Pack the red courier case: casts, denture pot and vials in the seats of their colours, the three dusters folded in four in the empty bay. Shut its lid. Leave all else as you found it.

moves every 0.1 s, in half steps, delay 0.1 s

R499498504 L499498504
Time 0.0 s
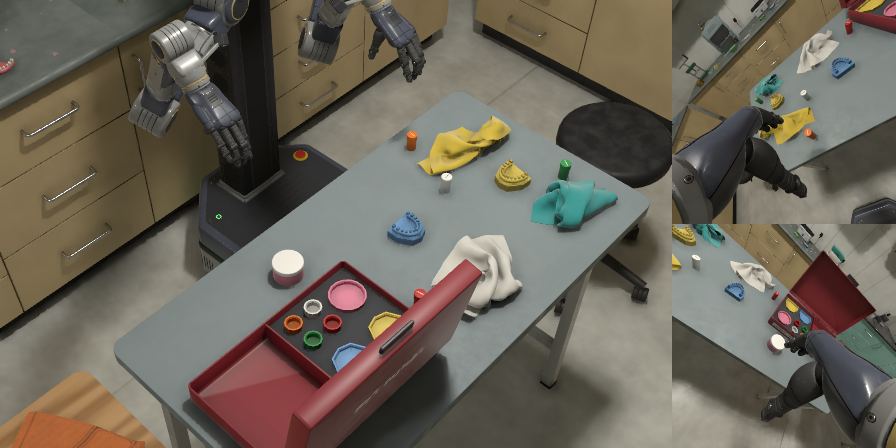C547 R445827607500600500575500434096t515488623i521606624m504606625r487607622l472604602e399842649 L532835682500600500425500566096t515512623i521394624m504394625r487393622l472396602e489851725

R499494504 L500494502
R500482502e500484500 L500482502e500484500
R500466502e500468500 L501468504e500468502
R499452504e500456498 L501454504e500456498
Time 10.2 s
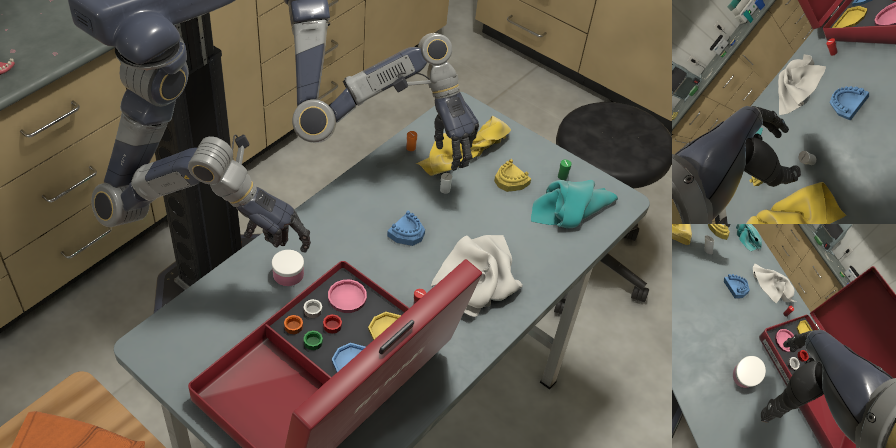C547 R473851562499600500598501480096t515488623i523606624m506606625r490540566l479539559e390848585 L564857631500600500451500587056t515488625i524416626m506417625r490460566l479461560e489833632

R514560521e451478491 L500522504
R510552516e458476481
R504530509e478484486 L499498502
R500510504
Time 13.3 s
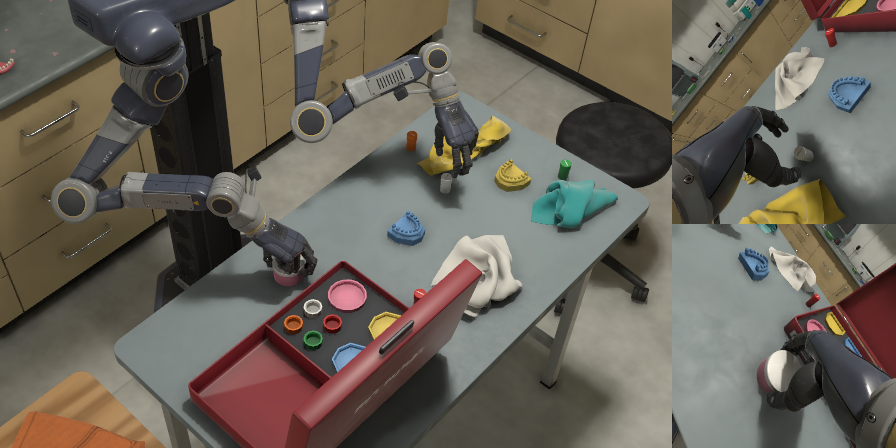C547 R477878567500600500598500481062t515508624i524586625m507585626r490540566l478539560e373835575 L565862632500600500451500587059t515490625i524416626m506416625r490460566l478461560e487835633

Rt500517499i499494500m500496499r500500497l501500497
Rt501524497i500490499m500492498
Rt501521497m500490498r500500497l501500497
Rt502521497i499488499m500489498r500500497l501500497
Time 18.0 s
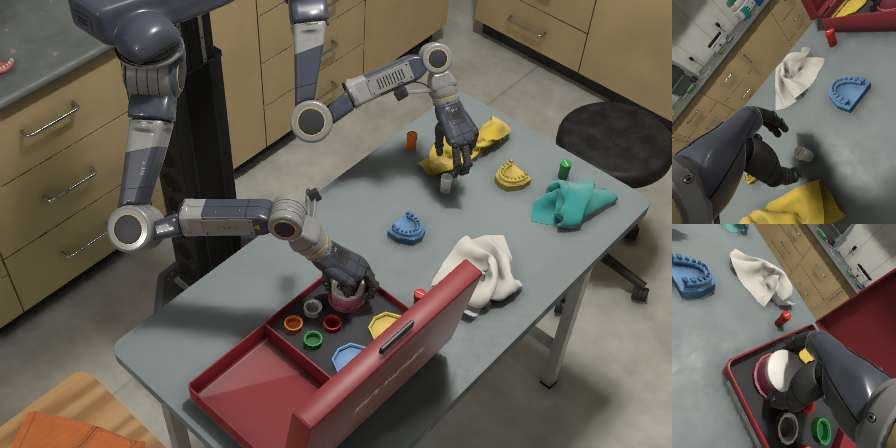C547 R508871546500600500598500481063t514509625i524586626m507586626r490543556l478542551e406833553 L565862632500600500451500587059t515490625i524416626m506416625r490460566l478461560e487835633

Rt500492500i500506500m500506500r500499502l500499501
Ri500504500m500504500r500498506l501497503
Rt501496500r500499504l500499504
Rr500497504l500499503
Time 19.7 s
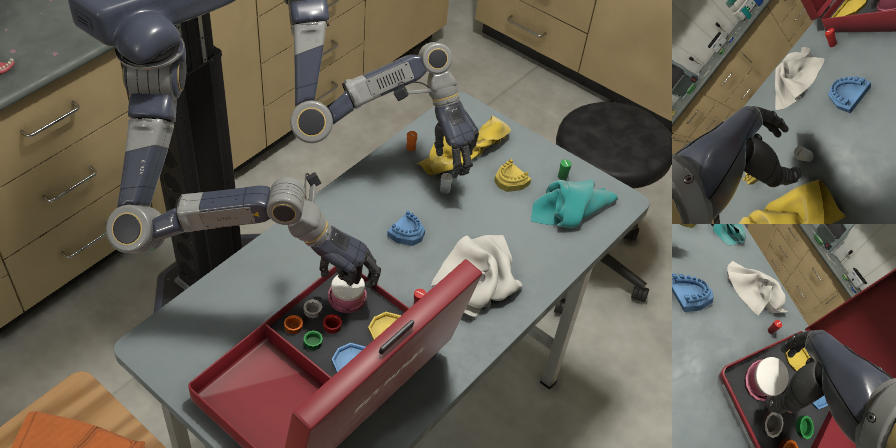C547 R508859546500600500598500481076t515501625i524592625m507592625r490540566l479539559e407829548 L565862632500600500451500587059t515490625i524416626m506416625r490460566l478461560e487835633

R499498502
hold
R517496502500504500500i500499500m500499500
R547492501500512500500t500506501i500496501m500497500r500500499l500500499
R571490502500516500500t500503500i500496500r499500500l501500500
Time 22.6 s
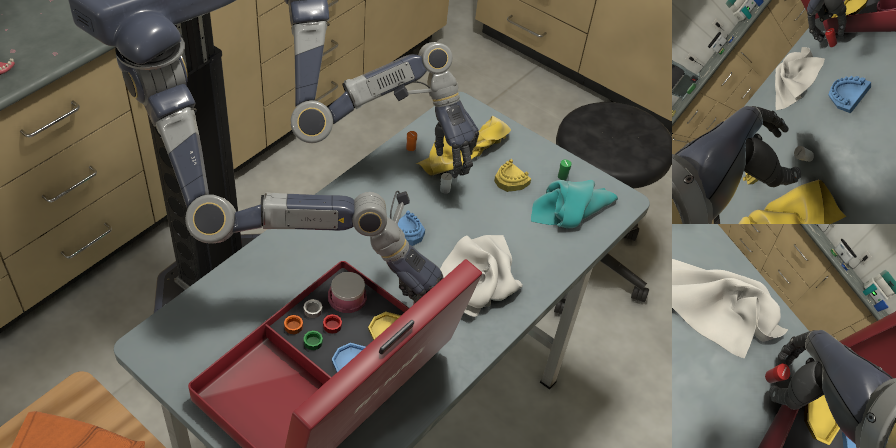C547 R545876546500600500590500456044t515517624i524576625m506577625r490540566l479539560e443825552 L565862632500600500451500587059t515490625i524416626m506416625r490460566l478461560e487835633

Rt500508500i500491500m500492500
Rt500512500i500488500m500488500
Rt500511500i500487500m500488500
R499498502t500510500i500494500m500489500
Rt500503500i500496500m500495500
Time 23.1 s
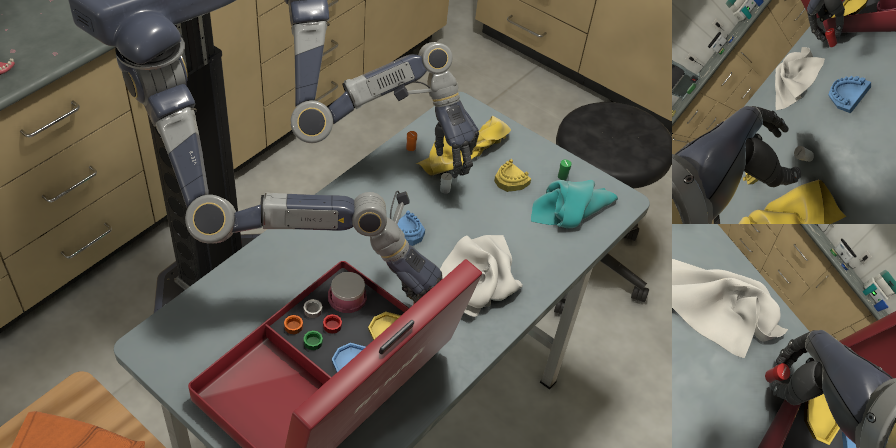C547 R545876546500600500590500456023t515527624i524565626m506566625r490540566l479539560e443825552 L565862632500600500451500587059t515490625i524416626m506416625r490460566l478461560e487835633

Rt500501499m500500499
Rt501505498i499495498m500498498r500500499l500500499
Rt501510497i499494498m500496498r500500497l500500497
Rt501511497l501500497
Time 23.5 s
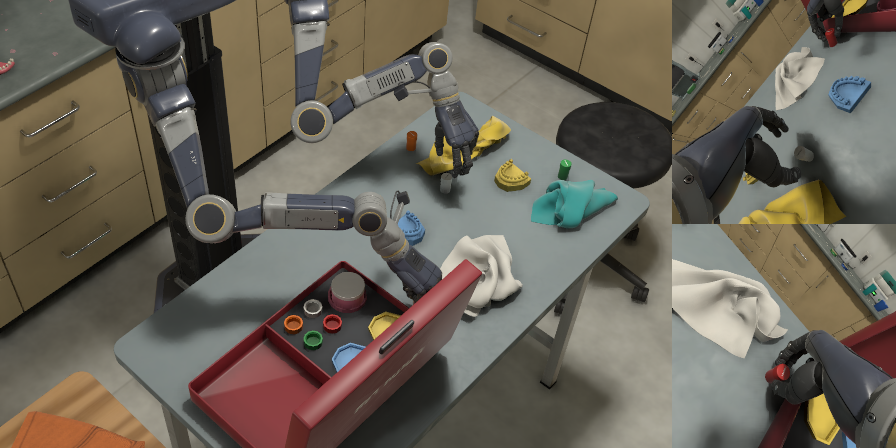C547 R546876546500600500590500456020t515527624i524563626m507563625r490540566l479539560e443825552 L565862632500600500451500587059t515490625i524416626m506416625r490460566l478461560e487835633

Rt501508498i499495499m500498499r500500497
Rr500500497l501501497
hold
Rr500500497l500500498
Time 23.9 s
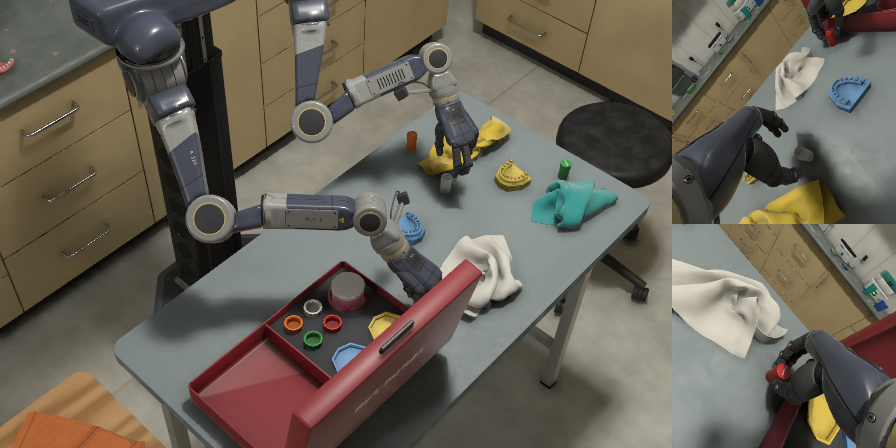C547 R545876546500600500590500456019t515529624i524563626m507562625r490540562l479539556e443825552 L565862632500600500451500587059t515490625i524416626m506416625r490460566l478461560e487835633

Rr500500497l500500498
hold
R497486501
R497468501r500501499l500501499e504484488
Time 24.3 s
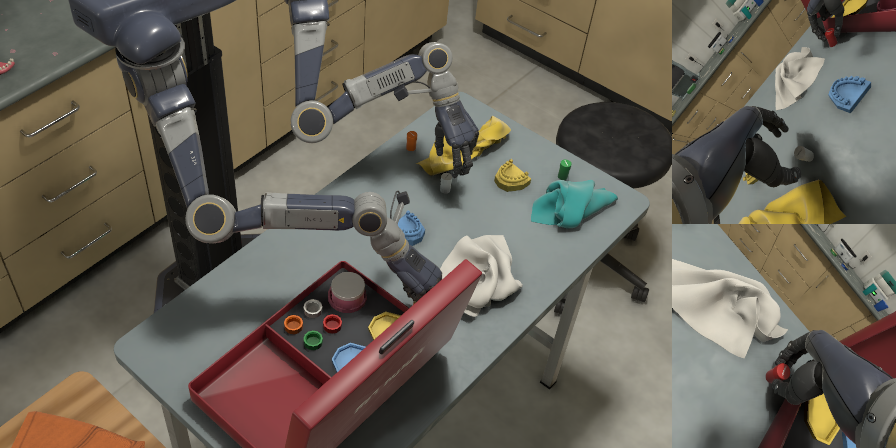C547 R545876546500600500590500456019t515529624i524563626m507562625r490540559l479540553e443825552 L565862632500600500451500587059t515490625i524416626m506416625r490460566l478461560e487835633

R497448501e504478484
R496434500e505476482
R495430502r500501499l500501499
R493436501
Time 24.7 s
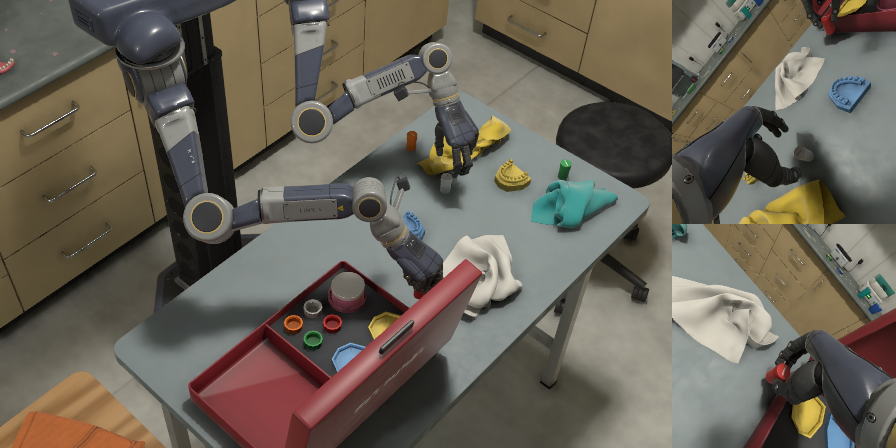C547 R545864546501600500590499456019t515529624i524563626m507562625r490541558l478541552e443821549 L565862632500600500451500587059t515490625i524416626m506416625r490460566l478461560e487835633

R483450494
R465470485r499501499
R446482473
R430486465e438508485
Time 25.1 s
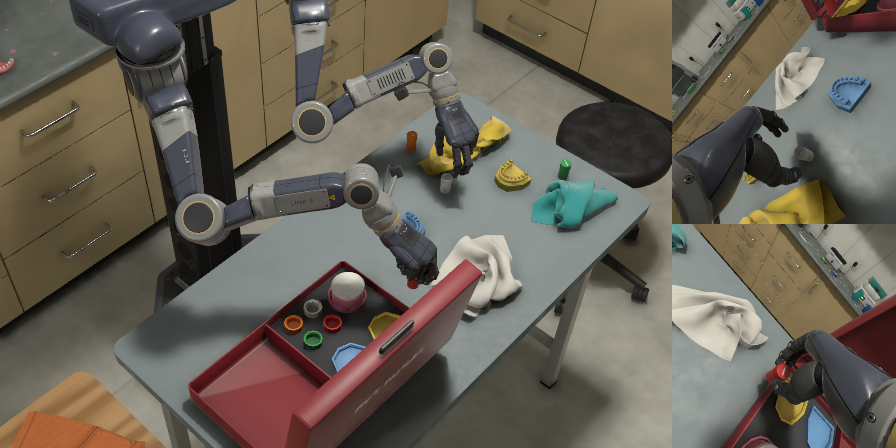C547 R540855544501600500590499456019t515529624i524563626m507562625r490542557l478542551e440819546 L565862632500600500451500587059t515490625i524416626m506416625r490460566l478461560e487835633

R421488462e429508484
R421490462
R422496467t502509498i499494498m499496499
R426502474t502510498i499493498
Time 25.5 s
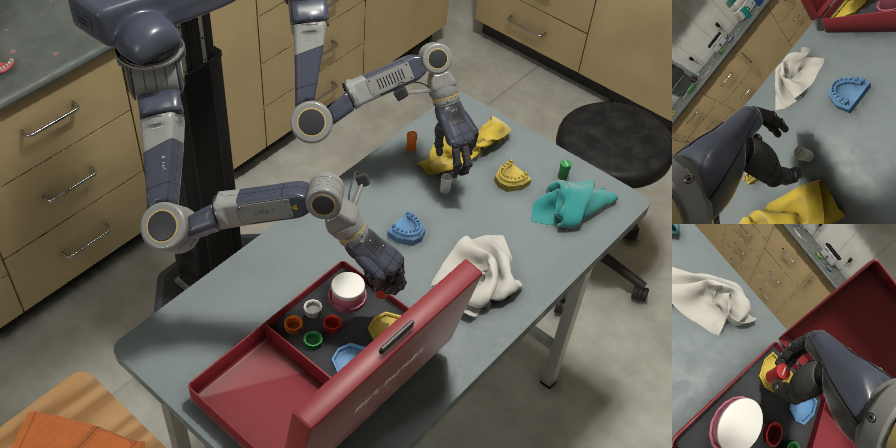C547 R523852535501600500590499456019t515529624i524563626m507562625r490542556l478542551e425822543 L565862632500600500451500587059t515490625i524416626m506416625r490460566l478461560e487835633

R429506477t502511498r500501499
R429508480t501509498i499494498m500497499e438514511
R436512485t501507498i499495498m500498499
R448514487
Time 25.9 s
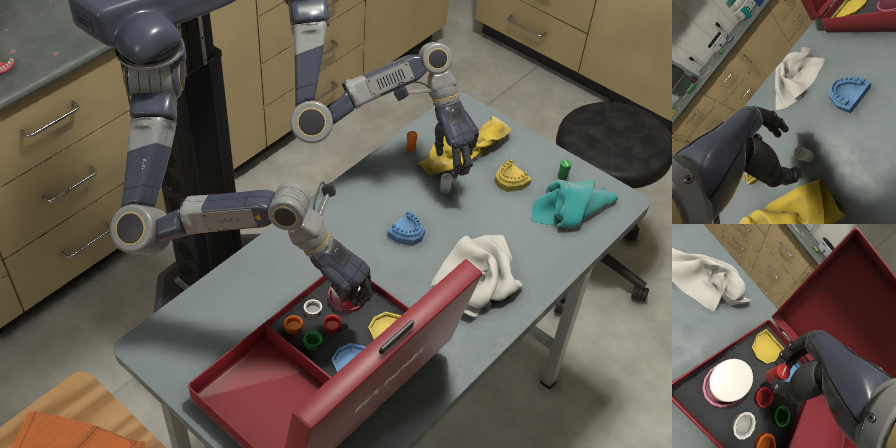C547 R507854530501600500590499456019t515529624i524563626m506562625r490543556l478542551e410826546 L565862632500600500451500587059t515490625i524416626m506416625r490460566l478461560e487835633

R466518492t501508498
R486524497i499495499
R496530503
R499528502
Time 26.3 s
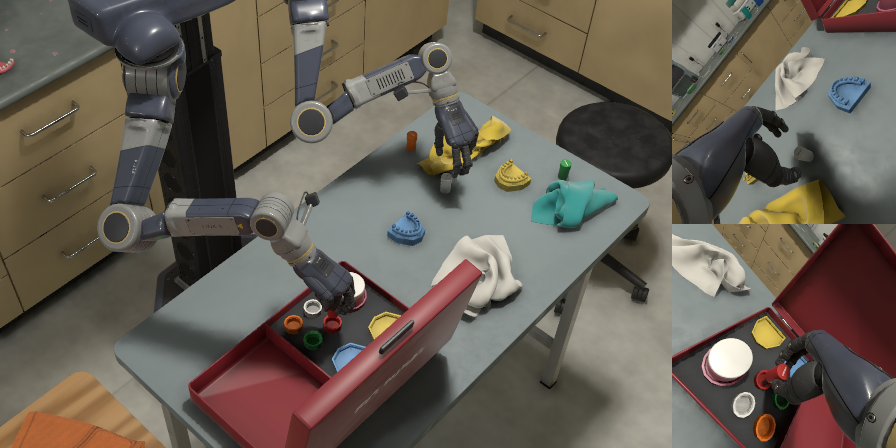C547 R501859528500600500590500456019t515528624i524563626m506562625r490543556l478542551e403830550 L565862632500600500451500587059t515490625i524416626m506416625r490460566l478461560e487835633

R499520502
hold
hold
hold
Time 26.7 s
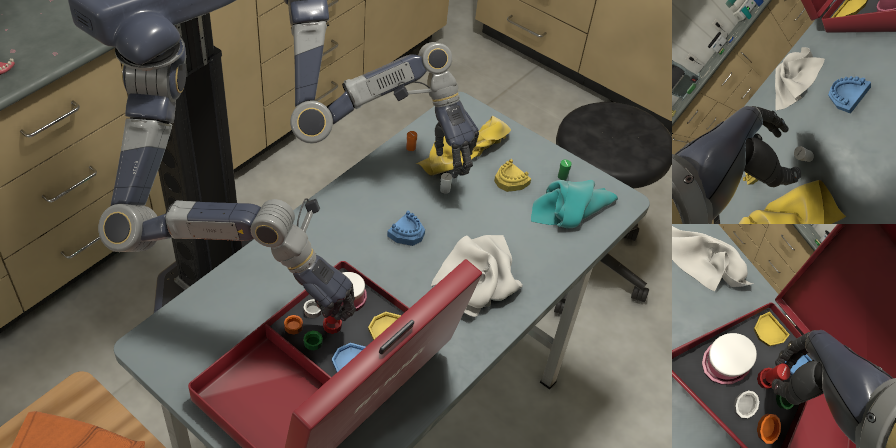C547 R501863528500600500590500456019t515528624i524563626m506562625r490543556l478542551e402832552 L565862632500600500451500587059t515490625i524416626m506416625r490460566l478461560e487835633

R501504503
R499508502
R498512504
R499514502
R499514502
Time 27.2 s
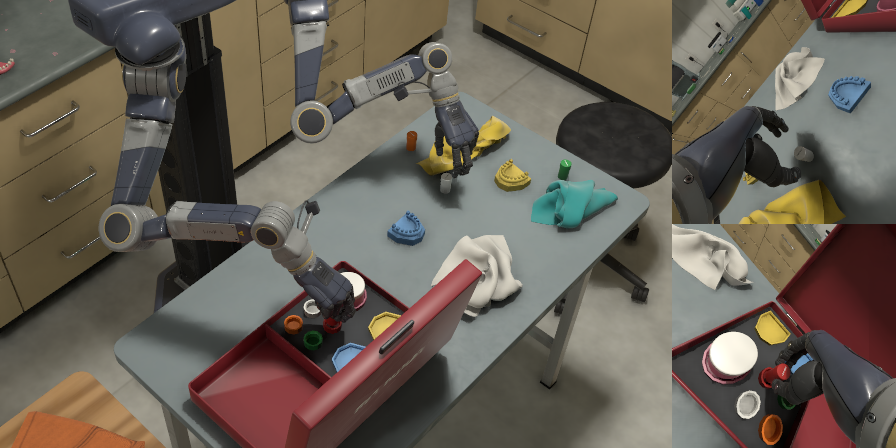C547 R501865528500600500590500456019t515528624i524563626m506562625r490543556l478542551e402832552 L565862632500600500451500587059t515490625i524416626m506416625r490460566l478461560e487835633

R499512502
R499510502e498498499
R499508502
R499504502
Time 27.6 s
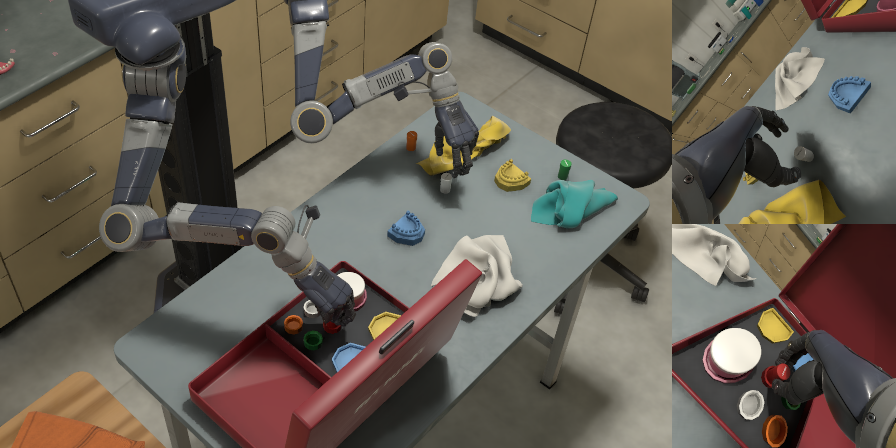C547 R501868528500600500590500456019t515528624i524563626m506562625r490543556l478542551e402833553 L565862632500600500451500587059t515490625i524416626m506416625r490460566l478461560e487835633

hold
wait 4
R500500504
hold
hold
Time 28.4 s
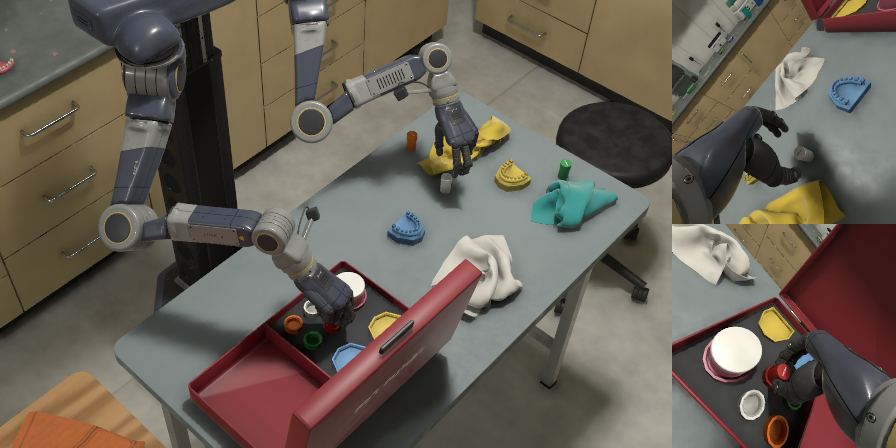C547 R501868528500600500590500456019t515528624i524563626m506562625r490543556l478542551e402833553 L565862632500600500451500587059t515490625i524416626m506416625r490460566l478461560e487835633

R499500502
Rt500507499m500499500
Rt500502500i500498500
Rt500499500i500501500m500501500
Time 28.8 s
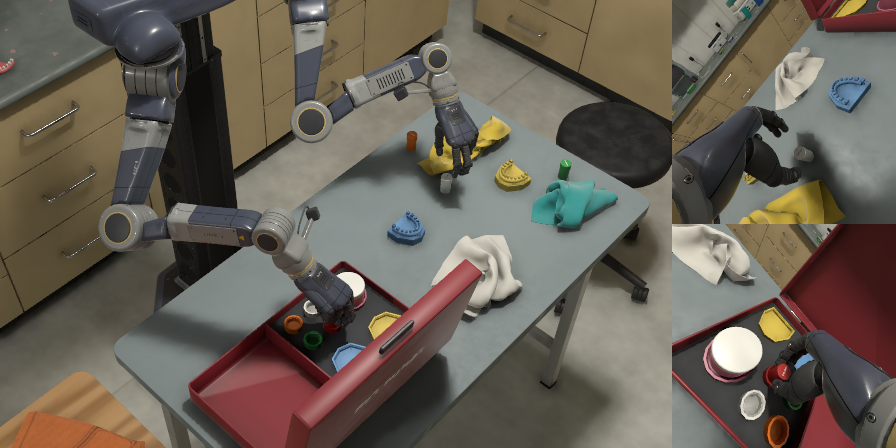C547 R501868528500600500590500456019t515528624i524563626m506562625r490543556l478542551e402833553 L565862632500600500451500587059t515490625i524416626m506416625r490460566l478461560e487835633

Rt500498500i500502500m500502500
Rt500497500i500504500m500504500
Rt501496500i500505500m500504500
Rt501494500i500509500m500508500r500498504l501498502
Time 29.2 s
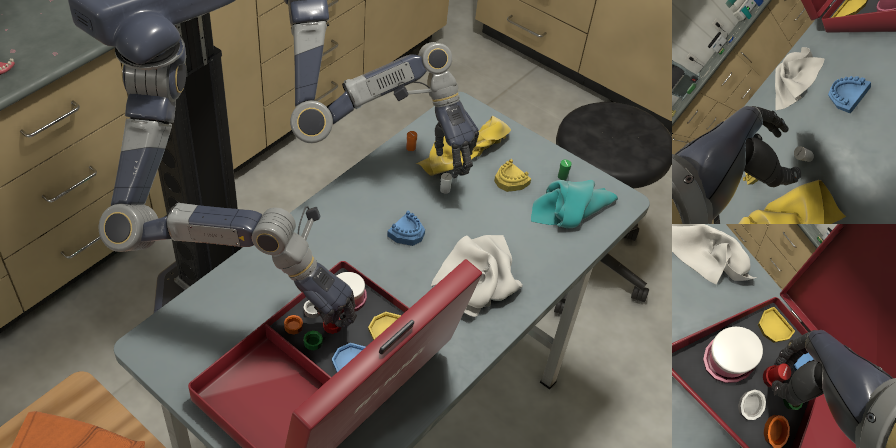C547 R501869528500600500590500456026t514525624i524566626m506565625r490543556l478542551e402833553 L565862632500600500451500587059t515490625i524416626m506416625r490460566l478461560e487835633

Rm500507500r500499503l500499503
Ri500504499r500498507l500498505
Rr500500504l500500504
Rr500500504
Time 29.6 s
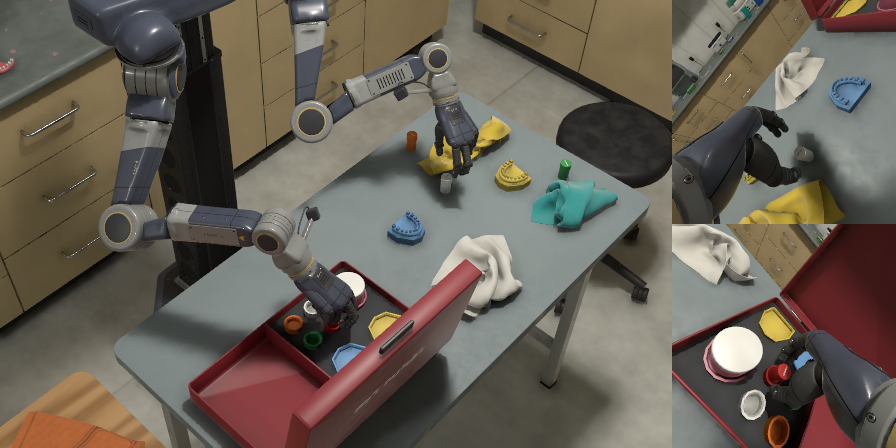C547 R501869528500600500590500456038t515520624i524573625m506573625r490541562l478540555e402833553 L565862632500600500451500587059t515490625i524416626m506416625r490460566l478461560e487835633

Rr500500502l501500502
Rr500500502
hold
Rr500499501l500500501
R499494502r500499501
R499478502
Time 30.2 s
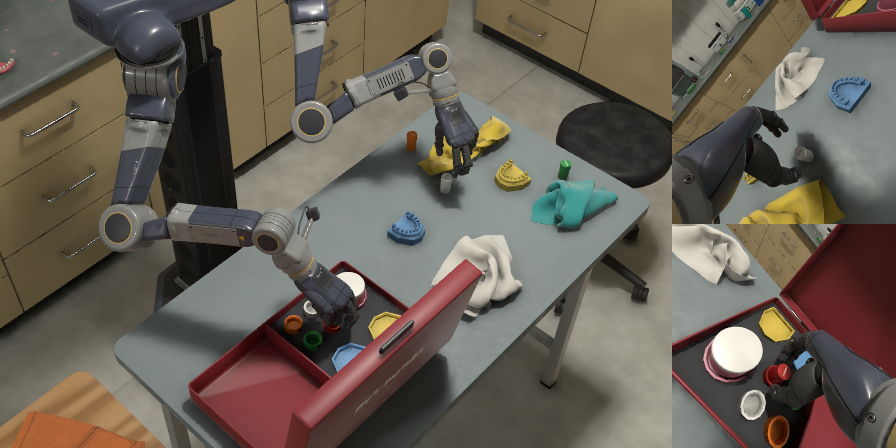C547 R501869528500600500590500456038t515520624i524574625m506573625r490541565l479540559e402833553 L565862632500600500451500587059t515490625i524416626m506416625r490460566l478461560e487835633

R501458503r500500501l500499501
R499444502
R495438502
R475446496500504500500
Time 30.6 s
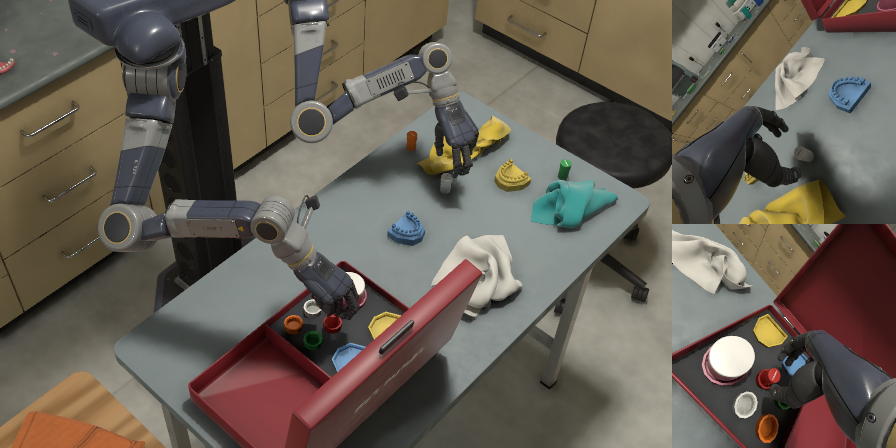C547 R501859528500600500590500456038t515520624i524574625m506573625r490540566l478539560e403831551 L565862632500600500451500587059t515490625i524416626m506416625r490460566l478461560e487835633

R451456486500506500500e469486495
R426460478500508500500e449488503
R410462475502508501500
R404466472502506501500
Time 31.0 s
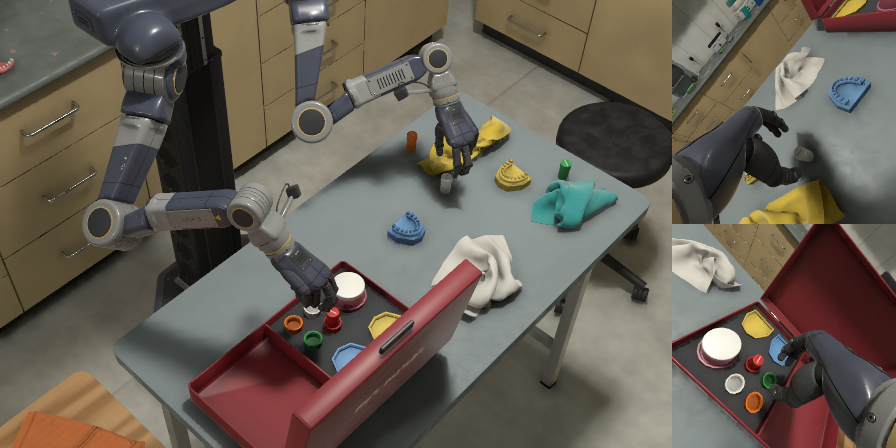C547 R489849524501600500588499452038t515520624i524574625m506573625r490540566l478539560e396828550 L565862632500600500451500587059t515490625i524416626m506416625r490460566l478461560e487835633

R404472472500506500500
R404482472500510500500
R404488469499512502500e445500537
R400492467501510503500e447496538
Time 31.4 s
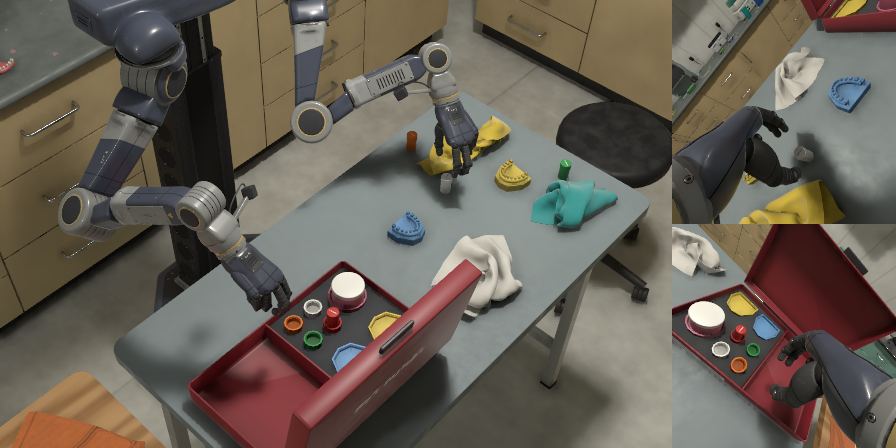C547 R468844517501600500584499446038t515520624i524574625m506573625r490540566l478539560e383829557 L565862632500600500451500587059t515490625i524416626m506416625r490460566l478461560e487835633

R397492468502510501500e452498541
R402494468500512500500e460500540
R410494470500512500500e468498533
R427494476500510500500e477496524
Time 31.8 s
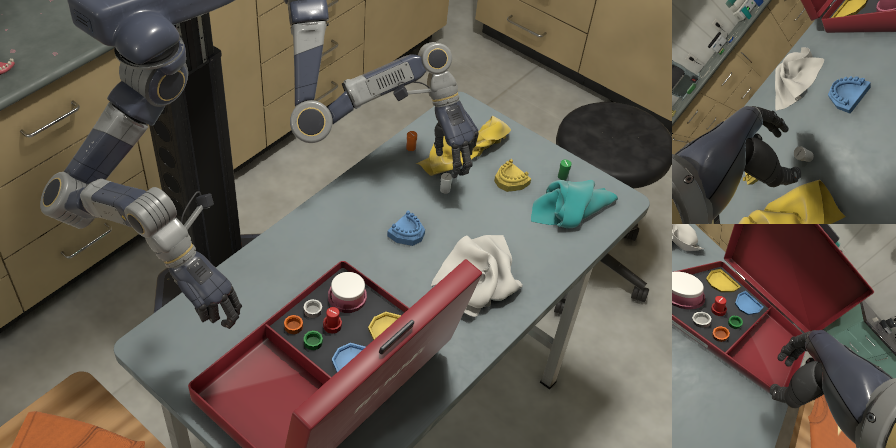C547 R446843510501600500579499439038t515520624i524574625m506573625r490540566l478539560e372828567 L564862632500600500451500587059t515490625i524416626m506416625r490460566l478461560e487835633

R446494484499510502500
R470496494
hold
R499500502500502500500
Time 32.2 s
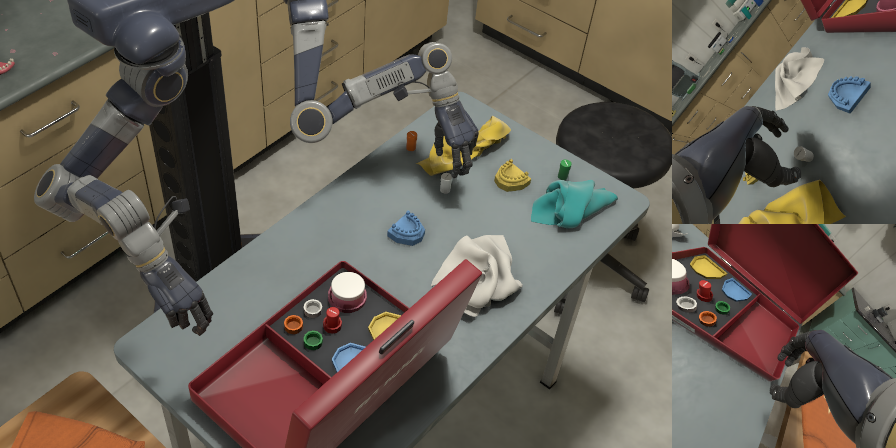C547 R436842506500600500576500435038t515520624i524574625m506573625r490540566l478539560e368828571 L565862632500600500451500587059t515490625i524416626m506416625r490460566l478461560e487835633

hold
L499504502t500496500i500504500m500504500
L500524500m500505500
L501546498t500495500i500505500m500505500
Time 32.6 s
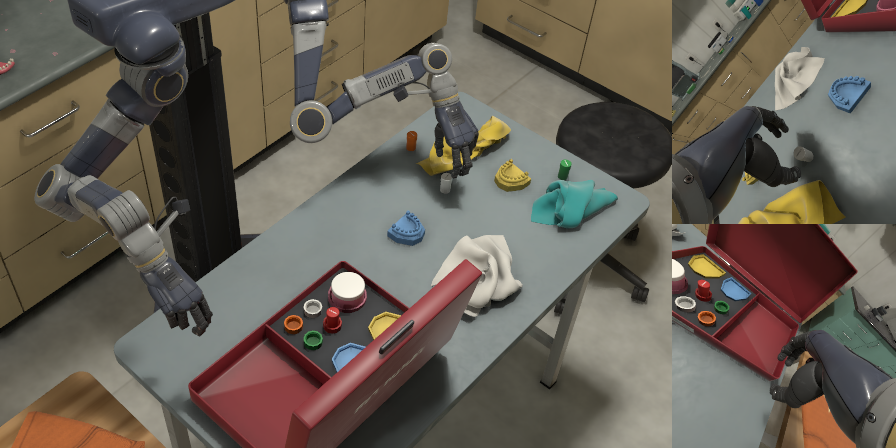C547 R436843506501600500575500434038t515520624i524574625m506573625r490540566l478539560e368828571 L565863631500600500451500587055t515489625i524418626m506418625r490460566l478461560e487835634

L502548501t500496500i500504500m500503500
L501540503t500494499m500503499r500500499l501500499
L499534502t500498500i500503500m500502500l501500500
L499524502t500493499i500504499m500504499l500500499e494502504
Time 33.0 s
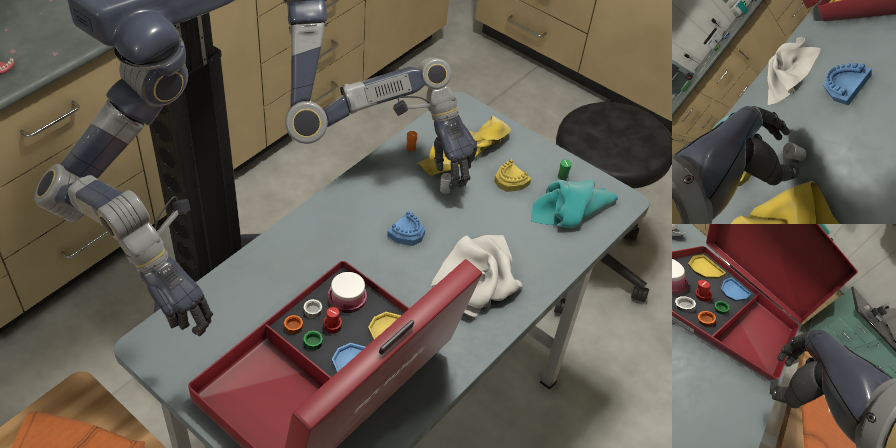C547 R436843506500600500575500434038t515520624i524574625m506573625r490540566l478539560e368828571 L565873631500600500451500587045t515483624i524422626m506423625r490460566l479461559e484838637

L499514502t501485498i499509499m500508499r500500497l500500497
Lt500501500i500499500m500499500r500500501l500500501
Lr500500501l500500501
L500498504t499509501
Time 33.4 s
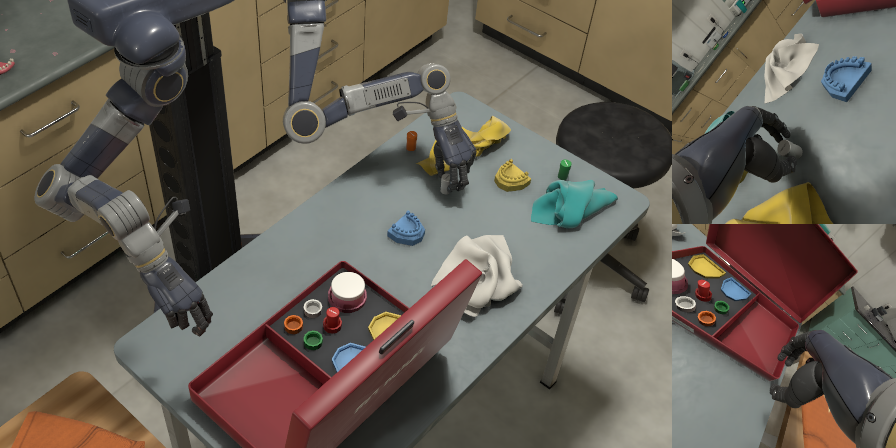C547 R436843506500600500575500434038t515520624i524574625m506573625r490540566l478539560e368828571 L565876631500600500451500587035t516477624i523426625m506426625r490460565l479461559e483838637

Lt499497500i500505500m500504500
Lt500488500i500512500m500511500
Lt500488500i500512500m500511500
Lt500489500i500512500m500511500
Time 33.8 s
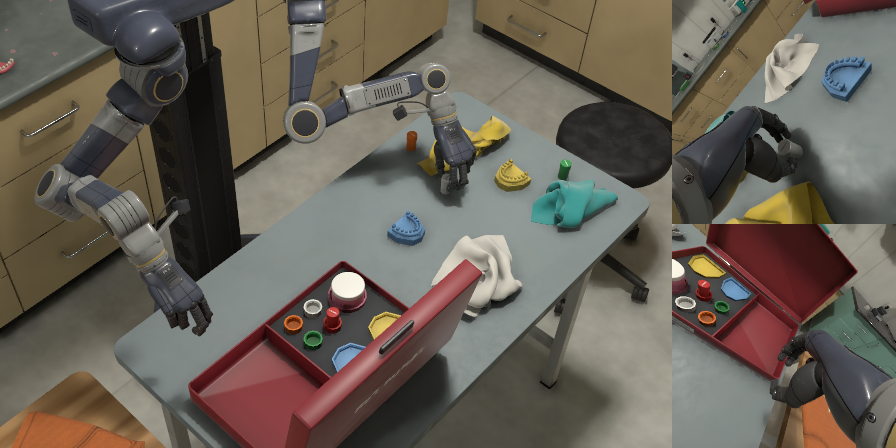C547 R436843506501600500575500434038t515520624i524574625m506573625r490540566l478539560e368828571 L565875631500600500451500587027t515474624i524432625m506431625r490460566l478461559e483839638

Lt500499500i500501500m501500500
Lt501496498i499502498m500499499r500500499l501500499
Lt502491497i499503498m500501499r500500497l501500497
Lm500503499
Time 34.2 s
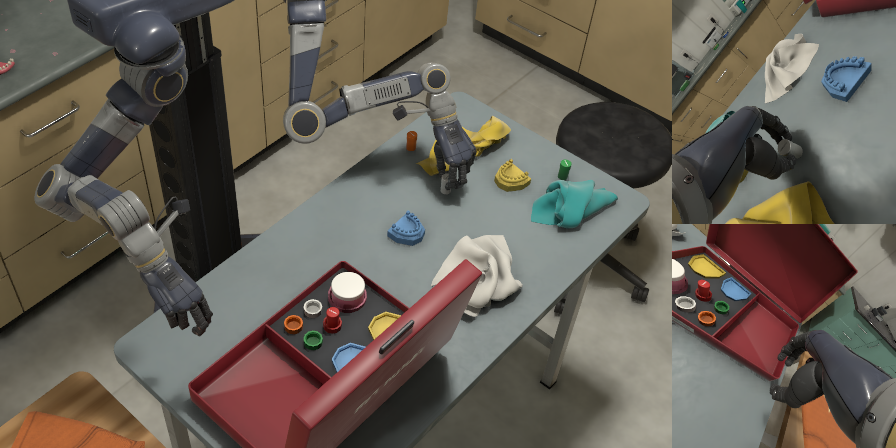C547 R436843506501600500575500434038t515520624i524574625m506573625r490540566l478539560e368828571 L565875631500600500451500587020t515470624i524435625m506435625r490460565l479461559e483838638

Lt501491498i499506499m500504499r500500497l501500497
Li499507499m500504499r500500497
Ll500500498
Lt501491498i499507498m500504499r500500497l500500498
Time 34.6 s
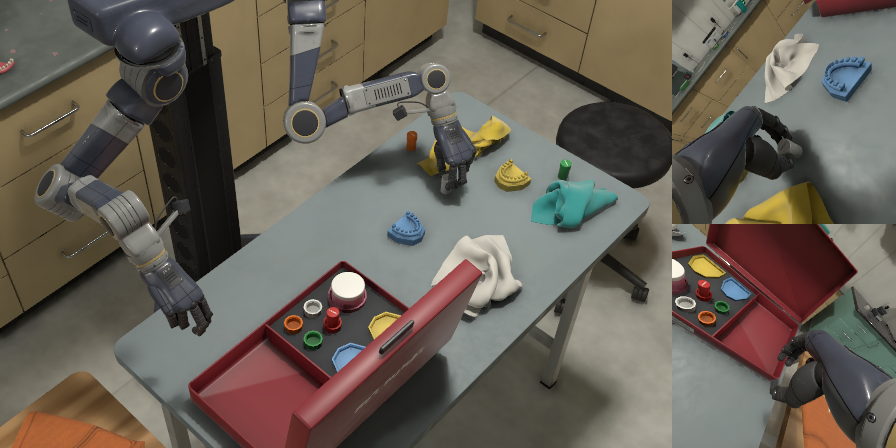C547 R436843506501600500575500434038t515520624i524574625m506573625r490540566l478539560e368828571 L565875631500600500451500587019t515470624i524435626m506436625r490460561l479461555e483839638

Ll500500498
Lr500499497l500499498
hold
hold
L501500503t501490497r499499499l500499499
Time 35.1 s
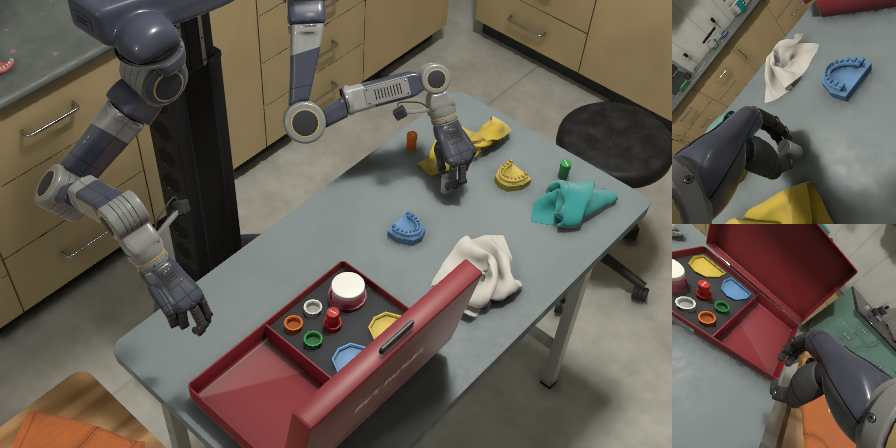C547 R436843506501600500575500434038t515520624i524574625m506573625r490540566l478539560e368828571 L565876631500600500451500587019t515470624i524436625m506436625r490459557l479460552e483839638

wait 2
Lr500499499l500499499
Lt501492498i499505499m500503499
L497484501t501494499i500504499m500502499r500498499
L496458498r500499500
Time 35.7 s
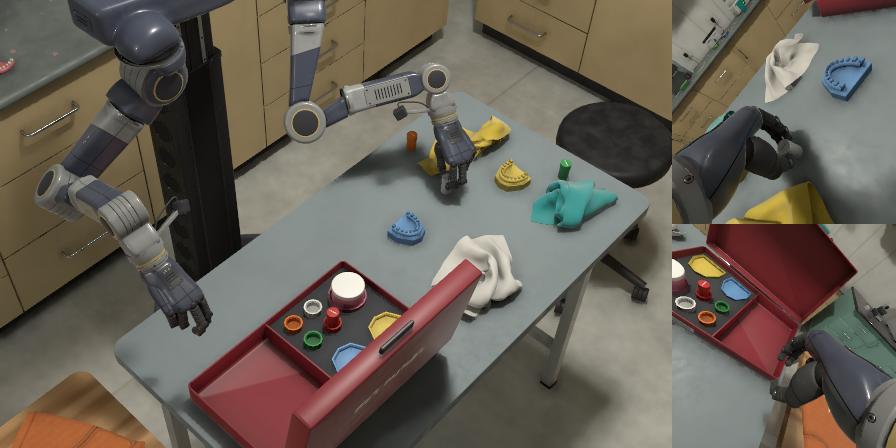C547 R436843506501600500575500434038t515520624i524574625m506573625r490540566l478539560e368828571 L565876631500600500451500587019t515470624i524436625m506436625r490458556l478458551e483839638

L496436496
L492426494t501493498e515478474
L486436488499504502500e511478474
L480458478499510502500e499488484
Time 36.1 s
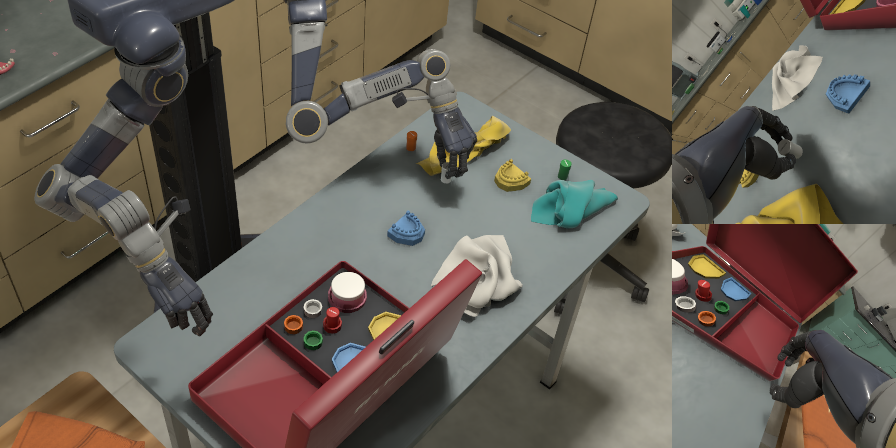C547 R436843506501600500575500434038t515520624i524574625m506573625r490540566l478539560e368828571 L564863630500600500451500587019t515470624i524436625m506436625r490457556l478458551e485836634

L472474470500512500500e486494493
L466480465500514500500e476496495
L460480460500514500500e471494495
L458480454499512502500
